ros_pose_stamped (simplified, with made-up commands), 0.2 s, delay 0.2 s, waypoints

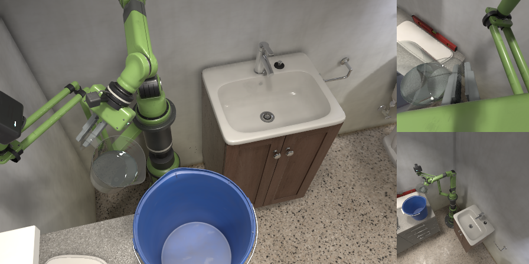R 108 -368 1261, -29 -76 -58, -90 1 43, 9. Camera 587 -599 1906, -33 50 -80, 85 53 -1
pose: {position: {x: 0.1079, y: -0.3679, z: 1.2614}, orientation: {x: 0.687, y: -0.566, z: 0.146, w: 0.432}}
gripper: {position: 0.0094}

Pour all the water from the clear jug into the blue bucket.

pose: {position: {x: 0.1306, y: -0.3738, z: 1.2880}, orientation: {x: 0.697, y: -0.536, z: 0.120, w: 0.461}}
gripper: {position: 0.0007}
